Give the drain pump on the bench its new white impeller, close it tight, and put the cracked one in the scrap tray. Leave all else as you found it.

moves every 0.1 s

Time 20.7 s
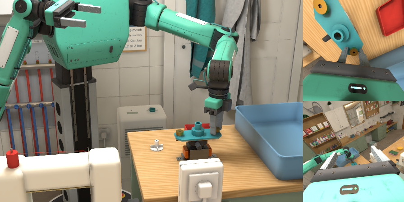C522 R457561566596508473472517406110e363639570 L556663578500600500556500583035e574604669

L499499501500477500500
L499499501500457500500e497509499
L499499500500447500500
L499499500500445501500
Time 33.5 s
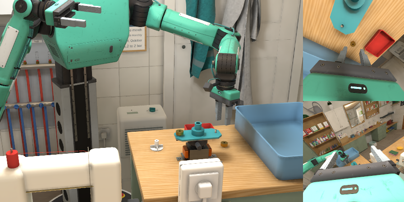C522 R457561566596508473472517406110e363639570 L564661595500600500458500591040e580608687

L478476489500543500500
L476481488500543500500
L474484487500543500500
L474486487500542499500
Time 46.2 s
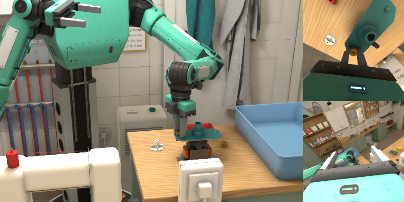C522 R456561566596508473472517406110e363639570 L524663573500600500555500417024e558625658

L500499501500524500500
L500499501500545500500
L500499501499553500500
L500499502499554500500
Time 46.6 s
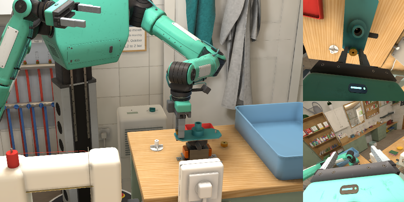C522 R456561566596508473472517406110e363639570 L524663573500600500513500401035e560621658

L500498502500556500500
L500499502500556500500
L499499501499554500500
L499499501499555500500
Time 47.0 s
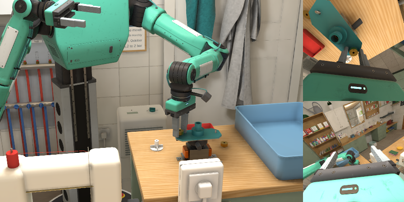C522 R456561566596508473472517406110e363639570 L524663573500600500428500431035e563616657

L500499501500555500500
L500499501500555499500
L500499502499556500500
L500499502499555500500
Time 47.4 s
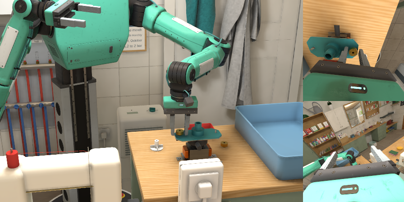C522 R456561566596508473472517406110e363639570 L524663573500600500400500497035e565611657

L500498501499555500500
L499499501500555500500
L500499501500554500500
L500499501499555500500
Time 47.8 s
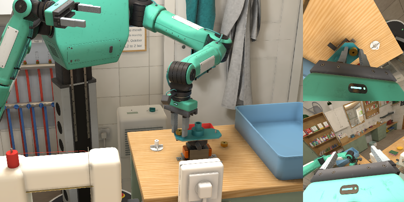C522 R456561566596508473472517406110e363639570 L524663573500600500438500578035e566607656

L500499501499556500500
L500499502500554499500
L499499502500555500500
L499499501500556500500
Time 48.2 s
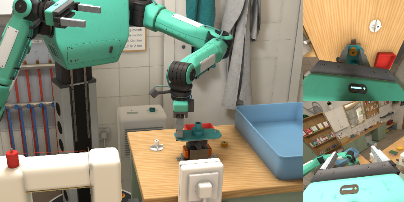C522 R456561566596508473472517406110e363639570 L524663573500600500516500599035e567603656

L500499501499556500500
L500499502499555500500
L500499501500555500500
L500499501500551499500
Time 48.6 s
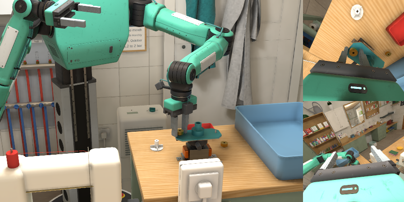C522 R457561566596508473472517406110e363639570 L524663573500600500584500554035e567600656

L499499501500532500500
hold
L500499502500501500500
hold
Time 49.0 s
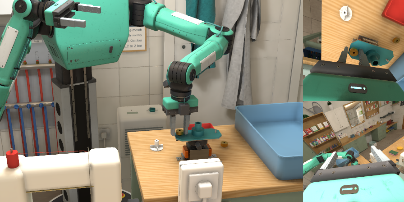C522 R456561566596508473472517406110e363639570 L524663573500600501596500528035e567599655

L500499501500496500465
L500499501500477500500
L500499501500456500500
L499499501500447500500
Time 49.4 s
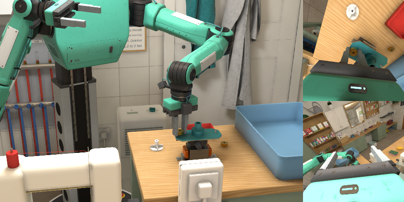C522 R457561566596508473472517406110e363639570 L524663573500600500581500559025e567600656

L499499501500446500500
L500499501500445500500
L500499501500445500500
L500499501500444501500
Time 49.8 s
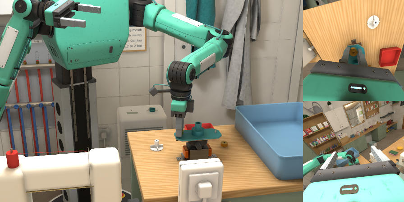C522 R456561566596508473472517406110e363639570 L524663573500600500511500599025e567603656

L500499502500445501500
L500499502500445500500
L500499502500445500500
L500499502500445501500e496512500
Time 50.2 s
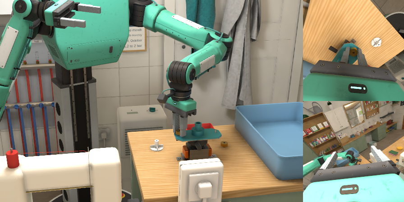C522 R456561566596508473472517406110e363639570 L524663573500600500442500581025e566606656

L500499502501445501500
L500499502501445501500
L499499502501446501500
L499499502500445501500
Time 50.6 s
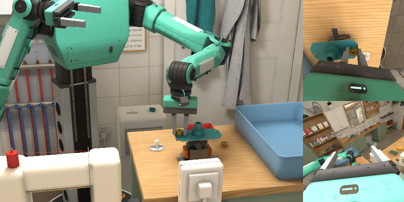C522 R456561566596508473472517406110e363639570 L524663573501600500400501502025e565611657

L499499502500444501500
L499499503501445501500
L499499503500445501500
L499499502500445501500
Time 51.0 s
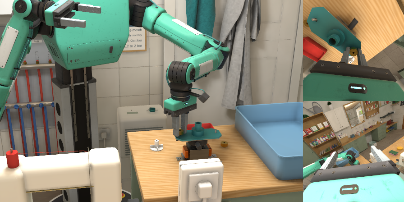C522 R457561566596508473472517406110e363639570 L524663573501600500424501435025e563615657

L499499502500445502500
L499499502500445501500e492516500
L499499502500444501500
L499499502500445501500
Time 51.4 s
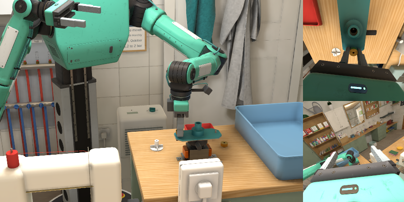C522 R457561566596508473472517406110e363639570 L524663573501600500508500400025e561621658

L499499502500449501500
L499499502500467501500
hold
hold
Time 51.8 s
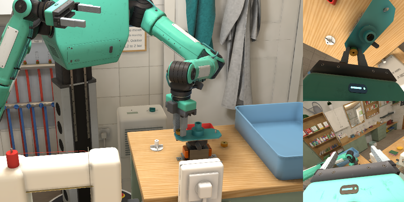C522 R456561566596508473472517406110e363639570 L524663573500600500555500416025e559624658

L499499501500500500500
hold
hold
L499499501500524500510
L499499501500547500500
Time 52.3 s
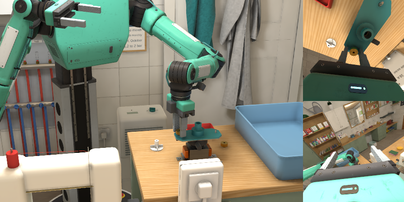C522 R456561566596508473472517406110e363639570 L524663573500600500533500406035e559623658

L500499501499555500500
L500499502499555500500
L500499502500555500500
L501498501500555499500
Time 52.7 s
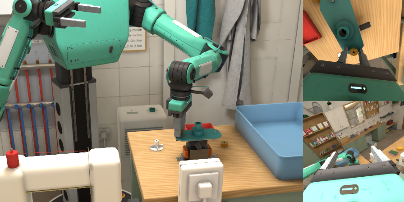C522 R456561566596508473472517406110e363639570 L524663573500600500462500408035e562617657

L500499501499554500500
L500499501499555500500
L500499501500556500500
L500498501500555500500
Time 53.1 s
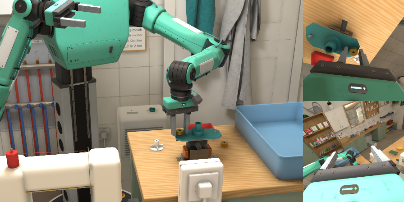C522 R456561566596508473472517406110e363639570 L524663573500600500403500476035e564612657

L499499502499554500500
L500499501499556500500
L500499501500555500500
L500499501499555500500
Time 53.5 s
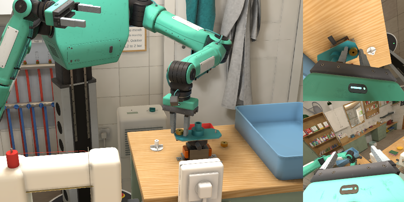C522 R456561566596508473472517406110e363639570 L524663573500600500417500556035e565608657

L500499501499555500500
L500499502500555500500
L500499501500554499500
L499499501499555500500
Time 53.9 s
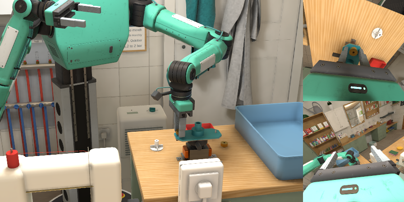C522 R456561566596508473472517406110e363639570 L524663573500600500485500599035e566604656

L499499501499555500500
L500499501499556500500
L500499502500555500500
L500499502500555499500
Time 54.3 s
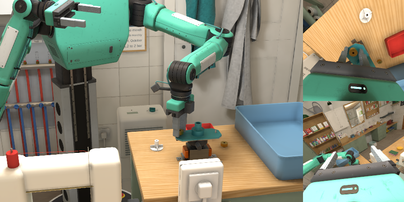C522 R456561566596508473472517406110e363639570 L524663573500600500563500577035e567601656

L500499501499555499500
L500499501500552500500
L500499501500532500500
hold
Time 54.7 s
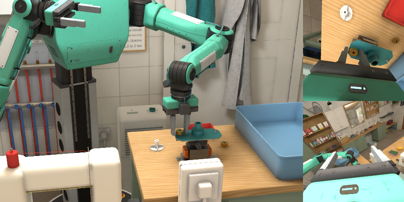C522 R456561566596508473472517406110e363639570 L524663573500600500596500528035e567599655

hold
L500499502500500500500
hold
L500499501500496500465
L500499501500477500500
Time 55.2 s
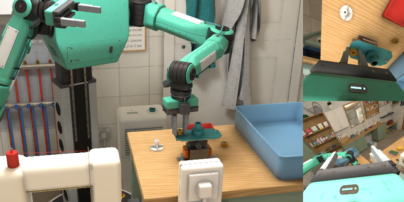C522 R457561566596508473472517406110e363639570 L524663573500600500594500535026e567599656

L499499501500456500500
L499499501500447500500
L499498501500446501500
L500498501500445501500
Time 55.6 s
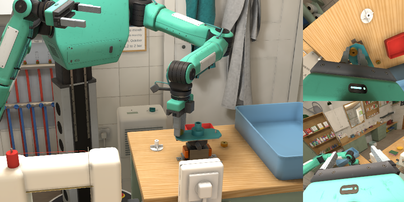C522 R457561566596508473472517406110e363639570 L524663573500600500551500586025e567601656

L500498501500444501500
L500498501500445501500
L500498502500445501500
L500498502500444501500
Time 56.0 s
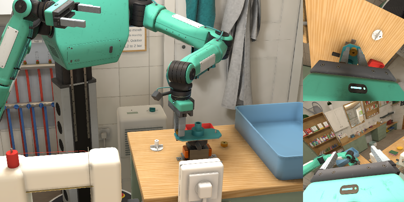C522 R456561565596508473472517406110e363639570 L524663573500600500461500592025e567604656

L500497502501445501500
L500497502501445501500
L500497502501445501500e496512500
L500497502500445501500
